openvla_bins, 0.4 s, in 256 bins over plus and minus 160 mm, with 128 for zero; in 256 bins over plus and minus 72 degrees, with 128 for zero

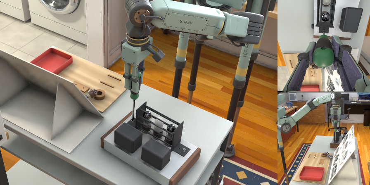R -9 -33 1288, -4 76 65, -55 53 -65, 31. Base. Camera 1037, 4 -76 -65

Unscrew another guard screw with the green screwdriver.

129 124 126 130 96 101 40 128 128 128
